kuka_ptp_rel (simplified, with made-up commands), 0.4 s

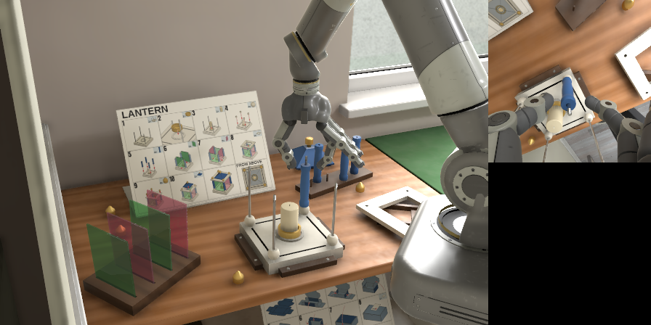R joints 8 27 -30 111 0 56 102, 470 -274 174, -4 -1 -100, -95 -31 5, 47, tips 0 -36 176, 30 121 160, 0 34 178, -30 124 157. Torso joints 776. Base. Camera 22 922 793, 41 -80 -44, -89 -45 -1

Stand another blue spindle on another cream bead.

PTP_REL {A1 4.45, A2 2.26, A3 -2.26, A4 -10.77, A5 -2.56, A6 11.28, A7 -2.81}
SET_index({index_x 0.0, index_y 1.2, index_z -1.0})
